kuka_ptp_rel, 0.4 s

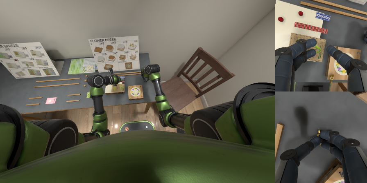R joints -10 7 101 15 -72 157, 556 -113 21, 0 0 -100, -84 -54 0, 0, tips 0 -9 145, 12 6 147, -12 6 147. L joints -2 -6 131 45 -90 103, 483 114 141, 44 -11 -89, 6 -99 16, 18, tips 0 18 146, 12 -17 146, -12 -17 147. Torso joints 598. Base. Camera 92 -5 781, 41 -4 -91, -9 -100 0

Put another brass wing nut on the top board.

R: PTP_REL {A1 -0.02, A2 0.31, A3 1.24, A4 -0.15, A5 -1.49, A6 0.46}
L: GRIP(17.9)
